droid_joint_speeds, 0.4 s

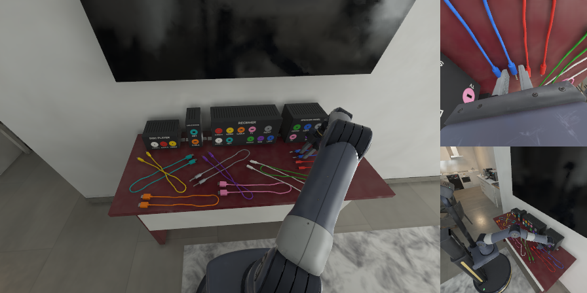R joints 39 70 36 16 89 -134, 560 -321 27, -2 38 -93, -100 -5 1, 24. Torso joints 403. Base. Head -6 46. Camera 22 144 676, 69 -7 -72, -10 -100 0

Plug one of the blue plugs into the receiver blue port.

[0.00, 0.01, 0.01, 0.00, -0.02, -0.01, 0.79, 0.000, 0.000, 0.000, 0.000, 0.00, 0.00]
